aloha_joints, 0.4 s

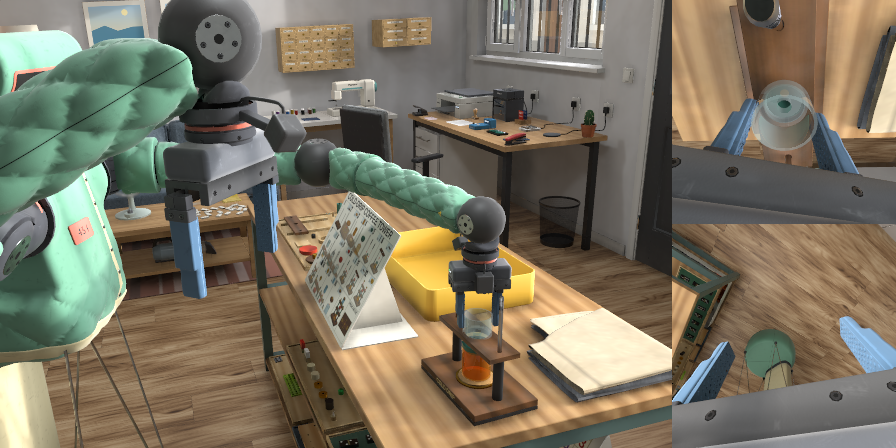R joints 148 81 -119 101 -76 116 -134, 587 -654 520, 0 0 -100, -43 -90 0, 110. L joints 89 8 -93 62 -90 86 -33, 941 -108 158, 0 0 -100, 100 5 0, 57. Torso joints 649. Base. Camera 707 -1216 742, -3 95 -32, 100 2 -5
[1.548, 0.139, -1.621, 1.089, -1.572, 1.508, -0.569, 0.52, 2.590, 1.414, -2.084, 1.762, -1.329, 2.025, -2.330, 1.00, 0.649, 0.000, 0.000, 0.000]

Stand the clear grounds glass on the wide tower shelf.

[1.547, 0.140, -1.621, 1.090, -1.573, 1.507, -0.568, 0.62, 2.590, 1.414, -2.084, 1.762, -1.329, 2.025, -2.330, 1.00, 0.649, 0.000, 0.000, 0.000]
